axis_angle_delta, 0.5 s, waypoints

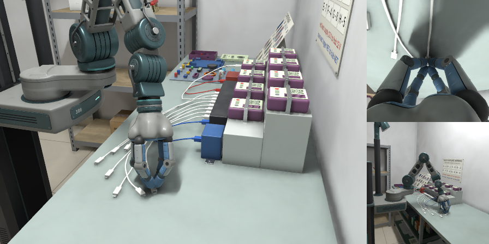R 499 -224 827, 16 -40 -90, 96 -15 24, 5, tips 0 -14 158, 14 0 158, 0 10 157, -10 0 157. Base. Camera 743 -795 1276, -26 86 -44, 96 28 -1

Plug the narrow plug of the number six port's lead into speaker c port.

position: 0.0 0.0 -0.1; rotation: -0.49 0.87 0.00 2.1; gripper: 1.6; thumb: 0.0 -0.5 -0.2; index: 0.5 0.0 -0.2; middle: 0.0 1.0 -0.1; ring: -1.0 0.0 -0.1
